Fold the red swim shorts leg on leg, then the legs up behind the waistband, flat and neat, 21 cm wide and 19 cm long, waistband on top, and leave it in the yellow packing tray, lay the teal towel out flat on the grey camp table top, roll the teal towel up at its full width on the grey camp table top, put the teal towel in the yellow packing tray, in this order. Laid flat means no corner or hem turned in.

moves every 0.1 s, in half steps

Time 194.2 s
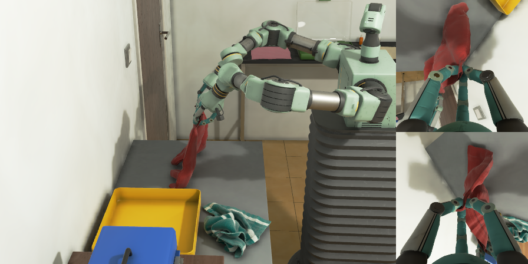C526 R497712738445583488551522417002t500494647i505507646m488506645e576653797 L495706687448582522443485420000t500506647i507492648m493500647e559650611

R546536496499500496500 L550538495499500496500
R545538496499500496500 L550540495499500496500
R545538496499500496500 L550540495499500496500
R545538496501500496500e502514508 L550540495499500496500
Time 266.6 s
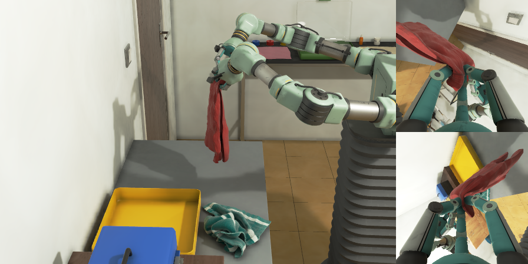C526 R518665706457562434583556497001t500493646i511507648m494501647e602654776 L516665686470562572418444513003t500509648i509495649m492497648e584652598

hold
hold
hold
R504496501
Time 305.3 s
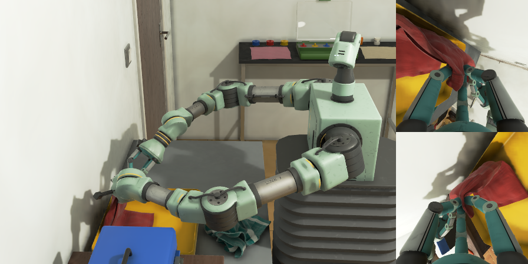C526 R439727623439558446574566488001t500493646i511507648m494501647e526685703 L434727604474558577429434525002t500509647i509495649m492497648e512691525

R510524499501494496500 L516524498497494497500
R511524501501494496500 L516522500497494497500
R511522501501494496500 L518522499496494495500
R513520501500494494500 L518520499496494495500
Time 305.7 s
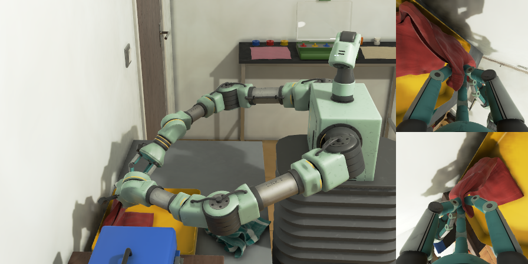C526 R440731623443560444576564490001t500493646i511507648m494501647e526687703 L436731603472559576427436524002t500509647i509495649m492497648e514693523

R515520500500496494500 L518520499496496495500
R517520502500496494500 L518518499496496495500
R517520502502496493500 L521518501496496495500
R518518504502496493500 L521518502496496493500
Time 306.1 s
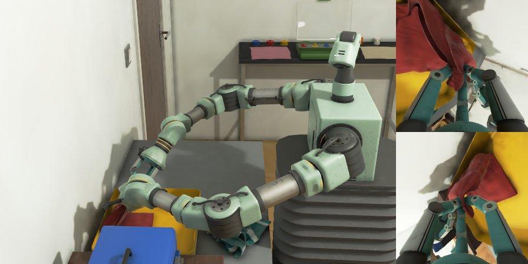C526 R442736623447562442579561493001t500493646i511507648m494501647e527688703 L439736603473562573424439523002t500509647i509495649m492497648e515694521

R519516501502496493500 L523518502496496493500
R521516502500496494500 L523516502496496495500
R521516502500496494500 L523516500496496495500
R521518502500498492500 L525516501496496495500
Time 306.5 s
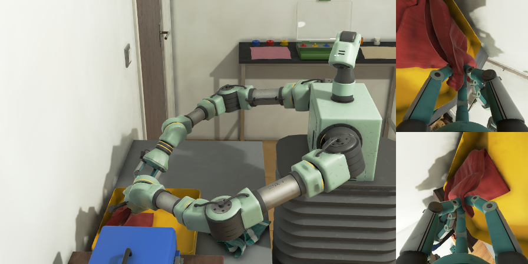C526 R445739623451564442581558495001t500493646i511507648m494501647e527689703 L442739603473564572422442523002t500509647i509495649m492497648e515695520

R523518500500498492500 L525518501496496493500
R523518500502496493500 L525518501496496493500
R521518501502496493500 L523518500496496495500
R521516501502496493500 L523516500496496495500
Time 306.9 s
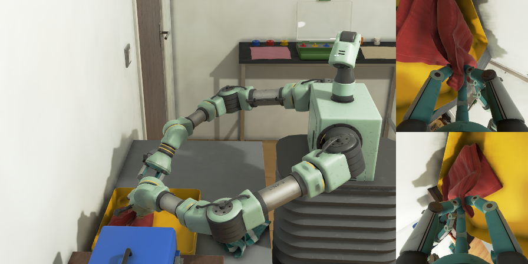C526 R449743623455567441584554497001t500493646i511507648m494501647e528690704 L446743603474567569418446522002t500509647i509495649m492497648e516695518

R521518501500496494500 L523516500496496495500
R521516501500496494500 L522516498496496495500
R520518499500498494500 L522518498496496495500
R518516499502498493500 L522518498496498495500e500500500
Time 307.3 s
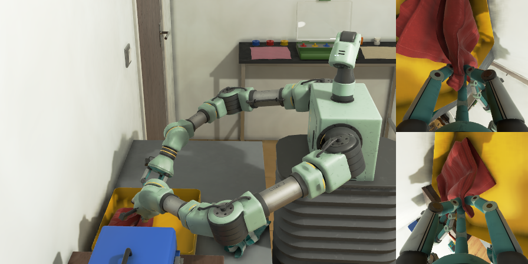C526 R452747623459569440587550499001t500493646i511507648m494501647e528692704 L450747603475569567416450521002t500509647i509495649m492497648e517696517

R520518499 L520518499496498495500
R520518499503498495500 L520516499498498494500
R520518499500498494500 L522518498498498494500
R520518499500498494500 L522518498496498495500
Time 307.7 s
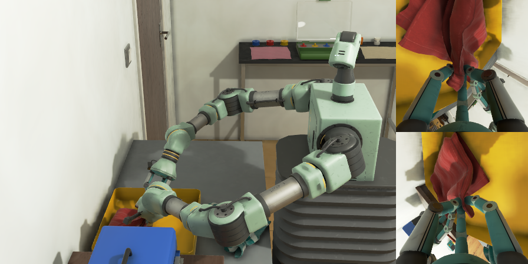C526 R455751623463571441588547501001t500493646i511507648m494501647e528693704 L453751603477571566414453521002t500509647i509495649m492497648e518696516

R520516499500498494500 L520516499496498495500
R518514499503498495500 L518514499496498495500
R515510500 L516510500
R513508501501498498500 L512508499
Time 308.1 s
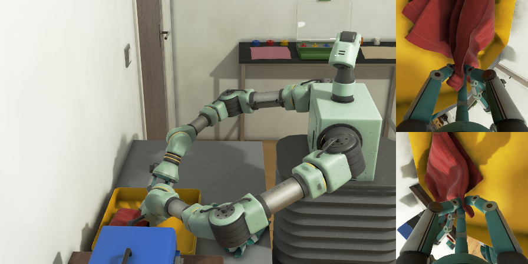C526 R457754622465573441590545502001t500493646i511507648m494501647e529694704 L456754603478573565413455521002t500509647i509495649m492497648e518697515

L508502500499498498500
hold
hold
hold
R504500499 L504500499
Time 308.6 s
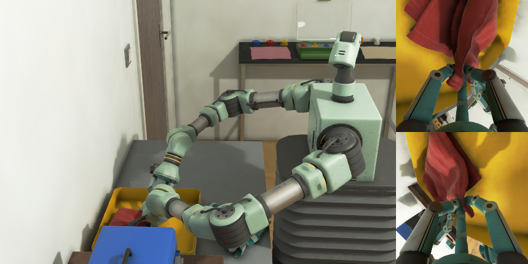C526 R458754622466573441590544503001t500493646i511507648m494501647e529695704 L456754603478573565412456520002t500509647i509495649m492497648e518697515

R506502498 L506504498
R508508498 L508510498
R510512499 L510512497
R512516499 L512516497
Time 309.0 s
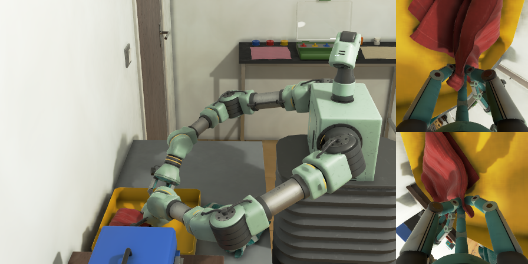C526 R459756622466573441590544503001t500493646i511507648m494501647e529696704 L457756602478573565412456520002t500509647i509495649m492497648e519698515

R512518499 L512518497
R512518499 L512518497
R510516497 L512516497
R510512497e498504492 L510512497
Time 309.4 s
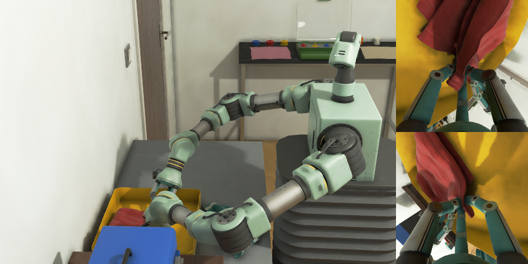C526 R460760622466573441590544503001t500493646i511507648m494501647e530698704 L459760602478573565412456520002t500509647i509495649m492497648e520700514

R508508498 L508508498
R506504500
L504500501
hold
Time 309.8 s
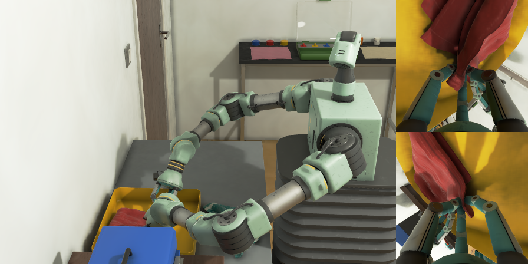C526 R461761621466573441590544503001t500493646i511507648m494501647e530698703 L459761602478573565412456520002t500509647i509495649m492497648e520701514

L502498501
hold
Rt500527480i464478467m535482466 Lt500470478m538520464
Rt500518487i473484478m525488477 Lt500479485i471517475m528515476
Rt500498496i493495492m504500493 Lt500499495i493504491m506502492
Rt500484500i508504498m487510499 Lt500513499i510494498m489492498
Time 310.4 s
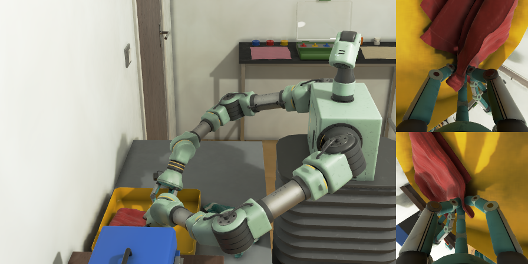C526 R461761621466573441590544503004t500491644i511507646m493501645e530698704 L459761602478573565412456520004t500511645i510495647m491497646e520701514

Rt500482501i511505499m484512500 Lt500515500i513492499m486490499
Rt500482503i512506501m484513502 Lt500516502i513491500m485489501
Rt500493501i507503501m491507501 Lt500507501m491494501
Rt500499501i502501501m498502501 Lt500501500i502499500m498498501
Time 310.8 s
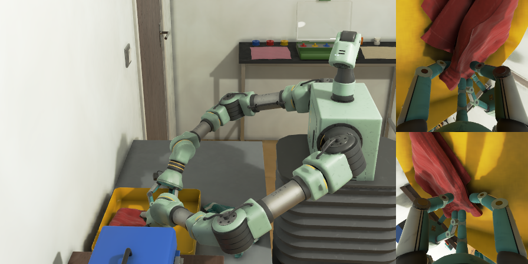C526 R461761622466573441590544503036t500473647i522513646m477513646e530698704 L459761602478573565412456520037t500526647i523486646m477487646e520701514

Rt500502500m501499500
Rt500502500 Lm502501500
Ri499500500
Li499501500
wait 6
R502496501 L503496495
R505496503 L503496489
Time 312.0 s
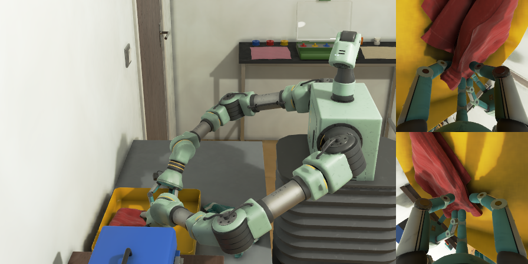C526 R461761622466573441590544503033t500476647i522513647m478512646e530698704 L459761601478573565412456520033t500525646i521488646m479487646e520701514

R506496507 L505496480
R509496510 L507496473
R509496512 L508496469
R511494511 L509496464
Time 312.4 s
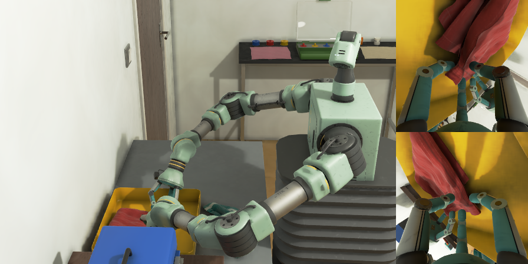C526 R461761623466573441590544503033t500476647i522513647m478512646e530697705 L459761597478573565412456520033t500525646i521488646m479487646e522701511

R511494511 L510496468
R511492511 L511494470
R514486513 L511488472
R515478510 L514480474
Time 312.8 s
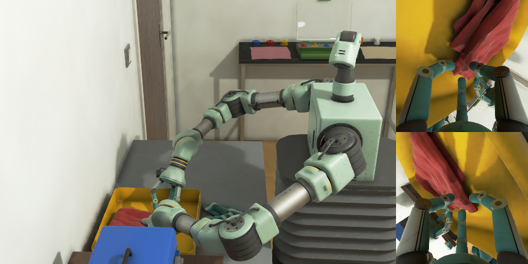C526 R463760625466573441590544503033t500476647i521513647m478512646e532697707 L461760591478573565412456520033t500525646i521488646m479487646e524700507

R517470510 L514472475
R517464510 L516466481
R517462510 L515466486
R517464510 L514466492
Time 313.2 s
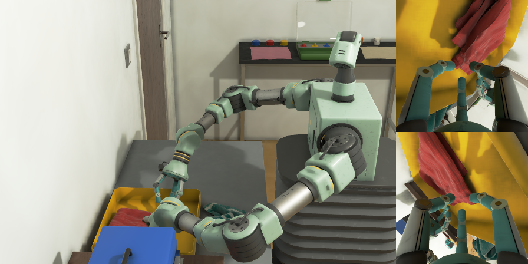C526 R466754627466573441590544503033t500476647i521513647m478512646e533693711 L463755587478573565412456520033t500525646i521488646m479487646e526697502

R516466512 L513466494
R515466510 L514466496
R517466510 L514466496
R517466508 L514466496
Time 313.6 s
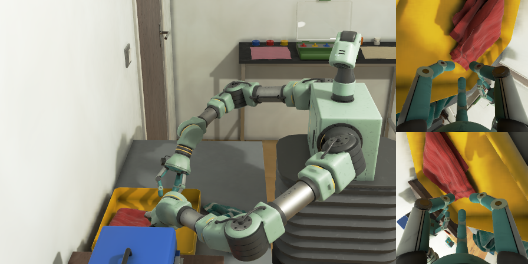C526 R468749629466573441590544503033t500476647i521513647m478512646e534690715 L465750586478573565412456520033t500525646i521488646m479487646e527694499

R517464508 L514464498
R515464508 L514464498
R515464510 L514464498
R515464508 L512462499
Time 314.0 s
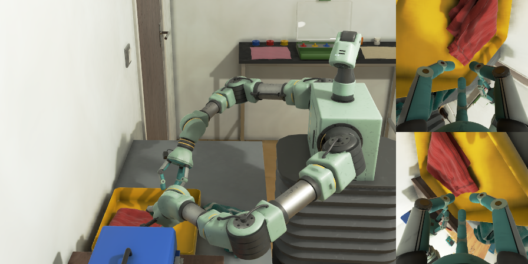C526 R470743630466573441590544503033t500476647i521513647m478512646e536687717 L467744586478573565412456520033t500525646i521488646m479487646e528691497

R515464508 L512462499
R515464508 L512462499
R515464508 L512462499
R514464507 L510460499
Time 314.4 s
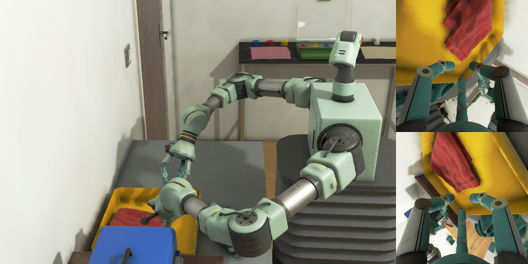C526 R472737631466573441590544503033t500476647i521513647m478512646e537683720 L468738586478573565412456520033t500525646i521488646m479487646e529688495

R514466507 L510462499
R512468507 L509464502
R510472506 L508470500
R507480504 L506478500
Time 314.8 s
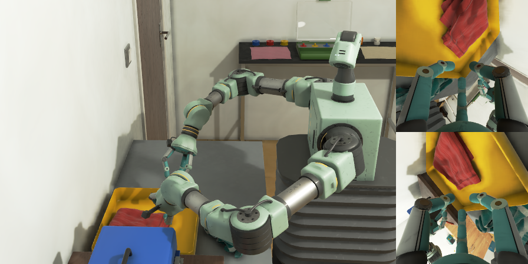C526 R474732633466573441590544503033t500476647i521513647m478512646e538680722 L470732585478573565412456520033t500525646i521488646m479487646e529685494

R506488500 L504486501
R504492501
hold
hold
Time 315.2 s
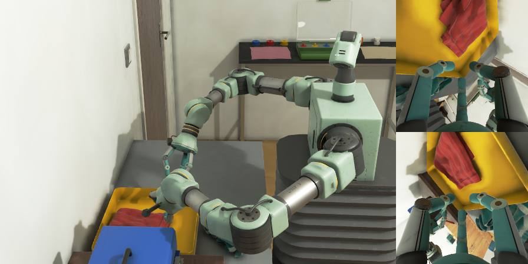C526 R474731633466573441590544503033t500476647i521513647m478512646e539680722 L470731586478573565412456520033t500525646i521488646m479487646e529684494

hold
R497498497t500504500i496498500m503498500 L497498503501500502500t500496500i497502500m503502500
R488500493501500502500t500512500i490494500m510494500 L491498505501500504500t500489500i490505500m510506500
R476502488500500506500t500512500i490494500m510494500 L479500508502500506500t500489500i490505500m510506500
R468504482500500508500t500508500i490494500m510494500 L470502510500500508500t500491500i492504500
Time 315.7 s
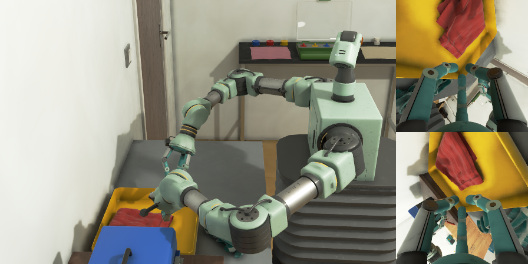C526 R471731631465572441589546503014t500486647i513508647m486508647e537680721 L467731586477572565413454520014t500515647i513492647m487492647e529685495

R459504480501502510500t500507497i490494495m510495495e475504468 L462506512501500510500t500493497i490506495m510506495
R454506477501502512500t500503500i497498500m503499500 L458506513501500512500t500498500i497502500m503502500
R452508478501500512500t500506497i493496496m507496496 L456508514502500514500t500494497i492505496m508505496
R452510478501500512500t500512494i486492491m514492491 L456508514502500514500t500487493i484509489m516509489
